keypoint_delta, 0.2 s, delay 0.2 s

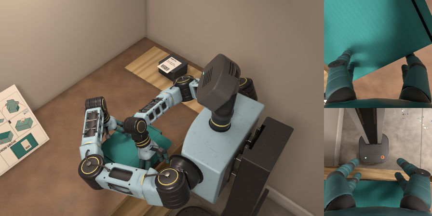R 2 1195 750, 38 88 -28, -58 0 -81, 81, tips 19 -48 131, 19 49 131, -19 48 131, -19 -49 131. L -189 1206 913, 22 97 5, -94 23 -23, 112, tips 18 66 131, 19 -64 132, -19 -66 131, -19 66 131. Base. Camera 1311, 1 74 67, 100 -2 0

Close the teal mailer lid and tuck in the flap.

R508526493476515524470516517t500500500i500500500m500500500r500500500 L497499499508501502498499500i500503502m500500500 B500500500
